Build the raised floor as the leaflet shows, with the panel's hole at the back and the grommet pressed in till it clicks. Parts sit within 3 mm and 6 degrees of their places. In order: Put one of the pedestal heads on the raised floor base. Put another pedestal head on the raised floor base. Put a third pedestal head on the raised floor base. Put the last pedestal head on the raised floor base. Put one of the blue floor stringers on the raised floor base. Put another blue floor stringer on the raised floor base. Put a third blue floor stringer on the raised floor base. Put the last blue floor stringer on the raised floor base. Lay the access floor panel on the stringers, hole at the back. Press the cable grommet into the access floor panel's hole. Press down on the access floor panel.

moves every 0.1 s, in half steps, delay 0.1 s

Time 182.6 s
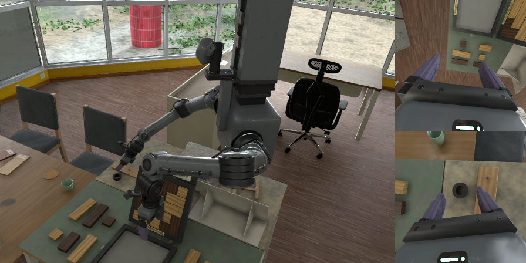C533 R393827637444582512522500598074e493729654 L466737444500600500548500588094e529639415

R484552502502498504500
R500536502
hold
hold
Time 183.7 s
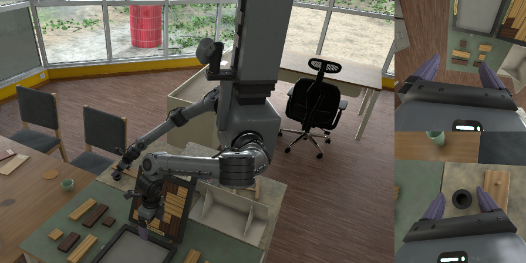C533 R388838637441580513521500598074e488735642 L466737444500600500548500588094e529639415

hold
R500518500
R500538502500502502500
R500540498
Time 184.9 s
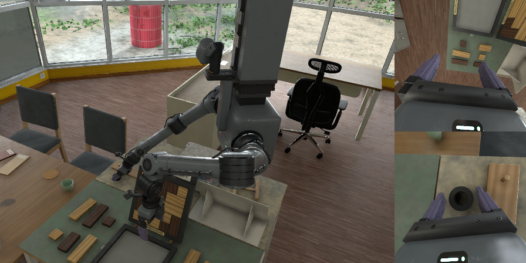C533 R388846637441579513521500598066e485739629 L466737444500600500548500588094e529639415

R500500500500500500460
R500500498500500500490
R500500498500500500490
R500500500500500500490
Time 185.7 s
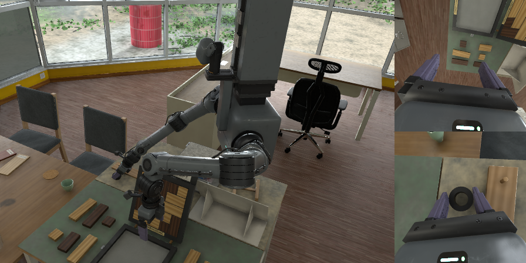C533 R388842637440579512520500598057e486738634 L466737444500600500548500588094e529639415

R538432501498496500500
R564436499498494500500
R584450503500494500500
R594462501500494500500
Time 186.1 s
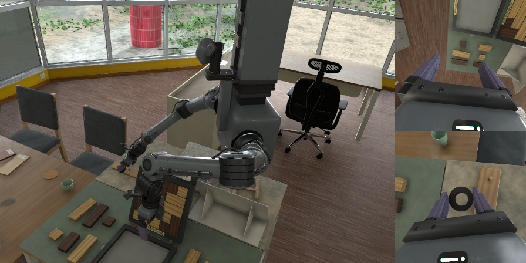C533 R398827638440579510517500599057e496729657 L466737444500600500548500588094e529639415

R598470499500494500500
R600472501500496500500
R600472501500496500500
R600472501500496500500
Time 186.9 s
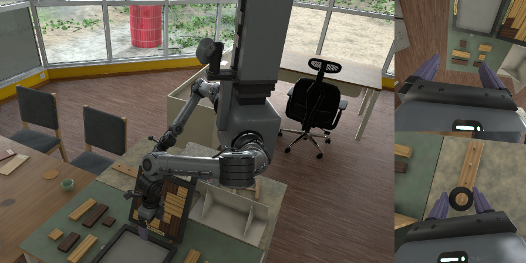C533 R443814638439579506509500600057e519708682 L466737444500600500548500588094e529639415

R598474501500496500500
R598474501500496500500
R598472503500496500500
R598472501500494500500
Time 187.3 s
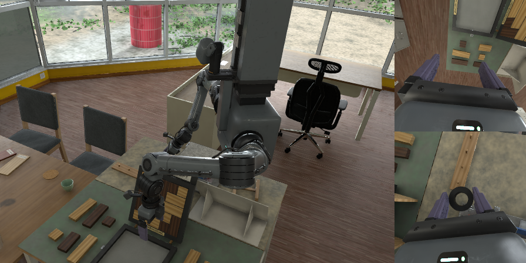C533 R465807639440580504506500600057e525696686 L466737444500600500548500588094e529639415

R600474501500494500500
R600474501500496502500
R598472503500496502500
R598474503500494502500
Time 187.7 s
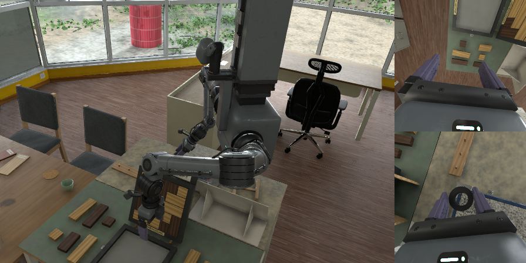C533 R488801639439580501503500600057e529688688 L466737444500600500548500588094e529639415

R598480503500494500500
R590494501500496500500
R572520499500494502500
R550542501502494502500
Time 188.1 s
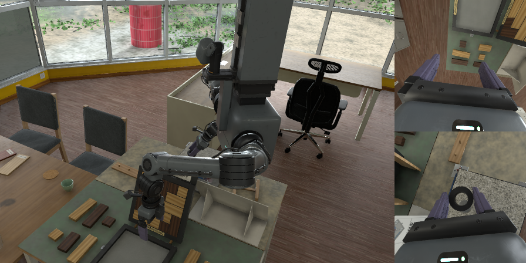C533 R506797639440580499500501600057e532688689 L466737444500600500548500588094e529639415

R524550500502496500500
R504544500500496500500
R498524500
hold
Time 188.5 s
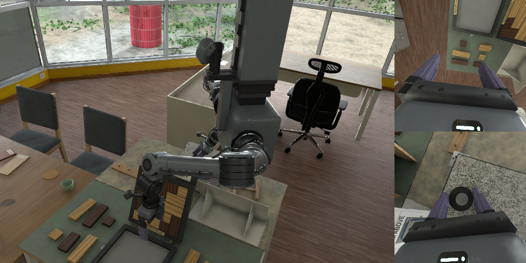C533 R512807639439579497496500600057e535698687 L466737444500600500548500588094e529639415

hold
hold
R500502502
R498504502
R498508500
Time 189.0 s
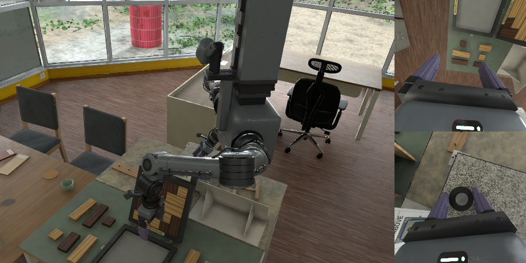C533 R512808640439579497495500600057e535698687 L466737444500600500548500588094e529639415

R500510500
R500510500
R500510500
R500510500
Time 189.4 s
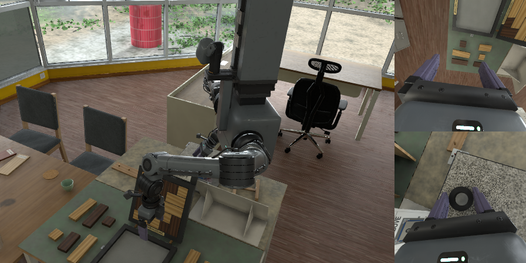C533 R512810640439579497495500600057e535700687 L466737444500600500548500588094e529639415

R500510500
R500510500
R500510500
R500510500
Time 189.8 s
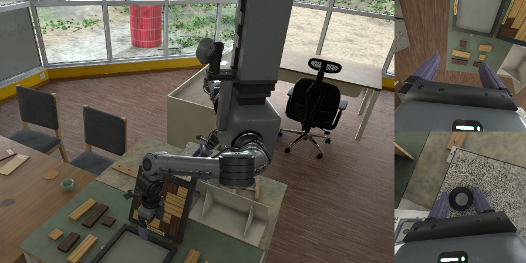C533 R512812640439579497495500600057e535701687 L466737444500600500548500588094e529639415

R500510500
R500500500
hold
hold
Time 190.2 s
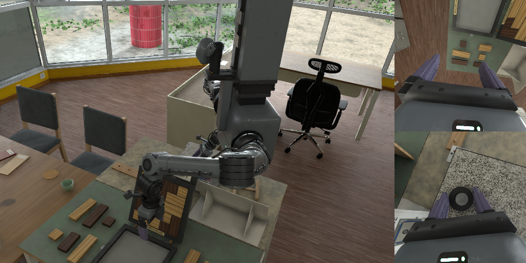C533 R512813640439579497495500600057e535702686 L466737444500600500548500588094e529639415

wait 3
R500502500
R500506500500502498500
R498510500
R498514500
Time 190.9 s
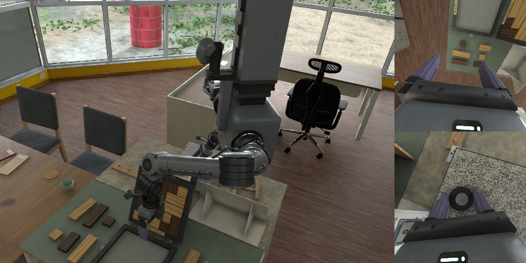C533 R512813640439579497496500600057e535702686 L466737444500600500548500588094e529639415

R496518500
R496522500
R500500498500500500500
hold
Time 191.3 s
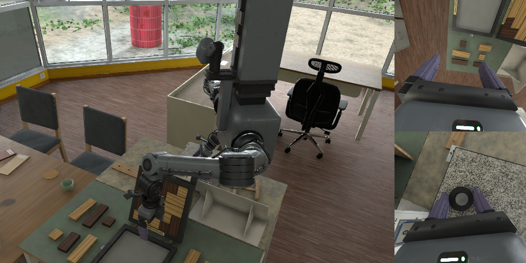C533 R512813640439579497496500600057e535702686 L466737444500600500548500588094e529639415

R500500500
hold
hold
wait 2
R500496502
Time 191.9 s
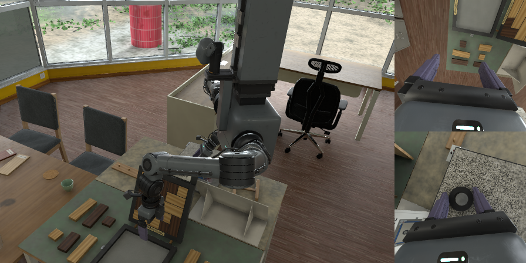C533 R512813640439579497496500600057e535702686 L466737444500600500548500588094e529639415

hold
hold
hold
R500500502
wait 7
R500500500500500500517
hold
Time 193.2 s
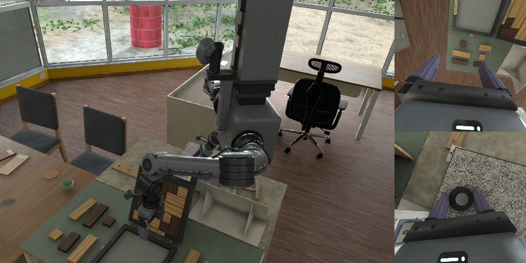C533 R512813640439579497496500600057e535702686 L466737444500600500548500588094e529639415

hold
hold
R500500500
hold
R500490500
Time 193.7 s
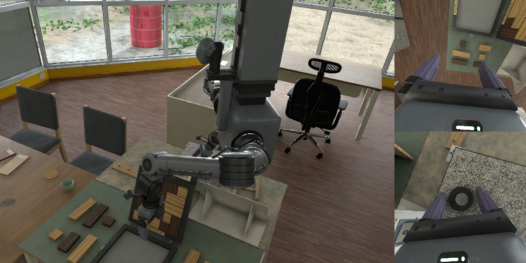C533 R512813640439579497496500600074e535702686 L466737444500600500548500588094e529639415

R500456500
R502424504
R510408514
R520410528
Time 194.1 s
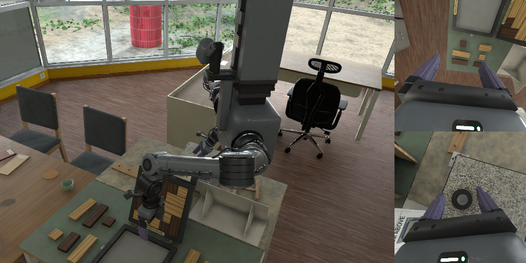C533 R512804640439579497496500600074e534695688 L466737444500600500548500588094e529639415

R537430553
R549448559
R550454517500498500500
R538458471
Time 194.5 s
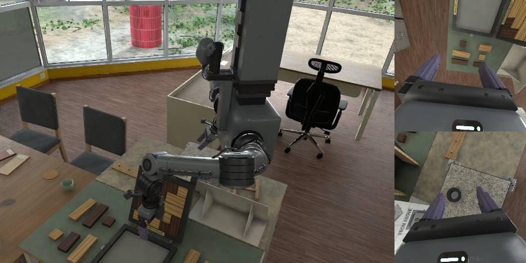C533 R520787650439580497496500600074e531678689 L466737444500600500548500588094e529639415

R519470448
R505482452
R500492472
hold
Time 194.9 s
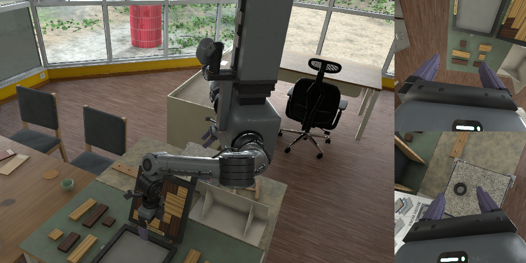C533 R525780641440580497496500600074e532681689 L466737444500600500548500588094e529639415

hold
hold
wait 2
R500500498
hold
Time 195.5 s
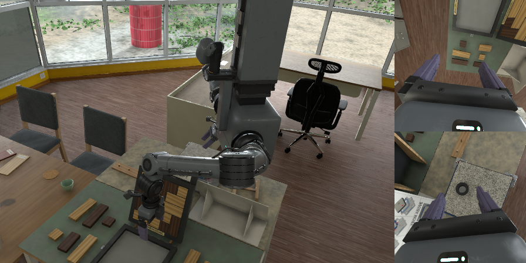C533 R525780640440580497495500600074e533682689 L466737444500600500548500588094e529639415

R500502498
hold
hold
hold
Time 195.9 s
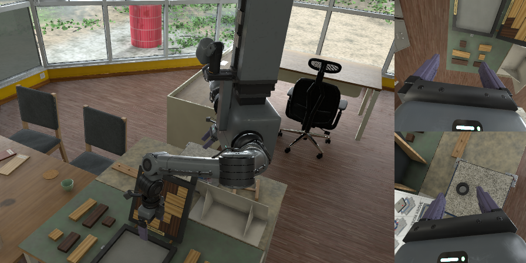C533 R525780640439580497495500600074e533682689 L466737444500600500548500588094e529639415

hold
hold
hold
hold
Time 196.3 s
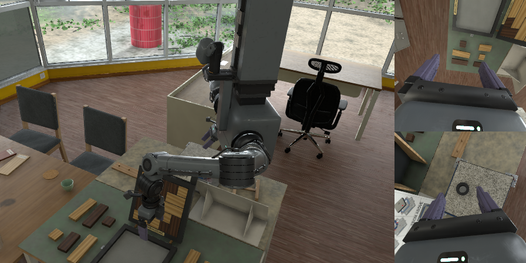C533 R525780640439580497495500600074e533682689 L466737444500600500548500588094e529639415

hold
hold
hold
hold
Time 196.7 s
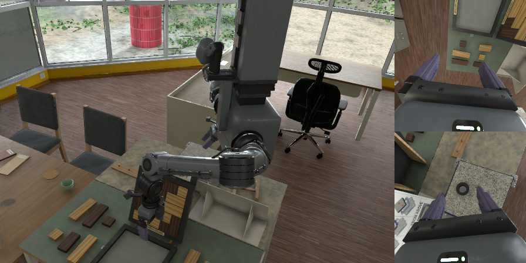C533 R525780640439580497495500600074e533682689 L466737444500600500548500588094e529639415

done
